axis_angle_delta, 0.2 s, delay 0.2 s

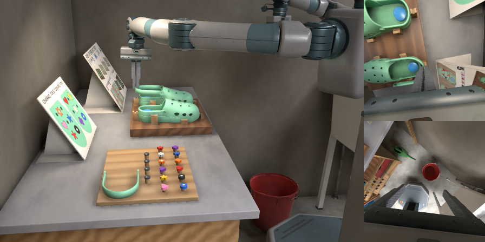R 507 -124 248, 0 0 -100, 0 -100 0, 128. L 725 541 128, 3 4 -100, 54 84 5, 5. Base. Camera -581 1276 501, 75 -57 -34, -60 -80 0

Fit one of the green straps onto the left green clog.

right position: 0.0 0.0 0.0
left position: 0.0 0.0 -1.0; gripper: 0.0
base: 0.0 0.0 0.0
